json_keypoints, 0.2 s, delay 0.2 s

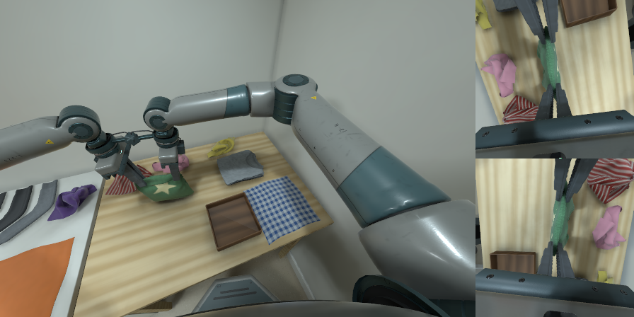R 519 181 182, -1 12 -99, 99 15 1, 9. L 503 299 183, 3 -12 -99, -99 -15 -1, 8. Base. Camera 135 -6 661, 68 -8 -73, -11 -99 0
{"right": {"points": [519.6, 166.7, 300.9, 504.4, 179.1, 181.6, 533.1, 183.3, 181.9]}, "left": {"points": [499.3, 313.7, 302.4, 489.4, 297.2, 183.2, 516.7, 301.2, 183.5]}, "base": [0.0, 0.0, 0.000]}

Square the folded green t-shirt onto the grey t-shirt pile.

{"right": {"points": [547.7, 145.4, 352.9, 529.8, 155.7, 233.9, 555.8, 162.4, 233.6]}, "left": {"points": [517.4, 291.4, 354.1, 502.3, 272.1, 235.9, 527.2, 278.6, 234.5]}, "base": [0.2, -0.1, 0.000]}
